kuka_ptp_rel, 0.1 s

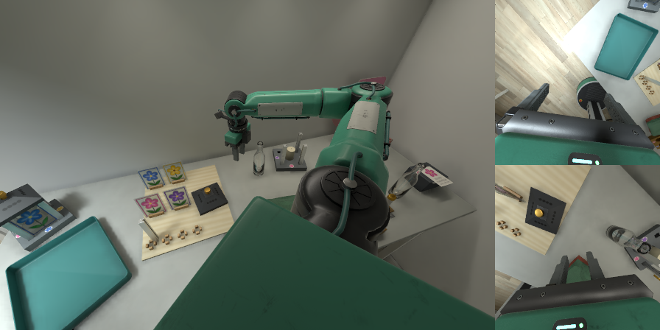R joints 90 91 -96 117 -93 85 21, 425 -510 241, 0 -1 -100, 9 -100 0, 36. L joints 124 56 -111 92 109 -98 34, 590 383 463, 0 0 -100, 0 -100 0, 110. Torso joints 727. Base. Head -57 44. Camera 99 -69 721, 39 -60 -70, -84 -55 0

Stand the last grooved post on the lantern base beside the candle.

R: PTP_REL {A1 -0.61, A2 -2.65, A3 0.35, A4 0.86, A5 -0.29, A6 -0.35, A7 5.72}
L: PTP_REL {A1 0.02, A2 0.02, A3 0.00, A4 0.05, A5 0.00, A6 -0.01, A7 0.03}
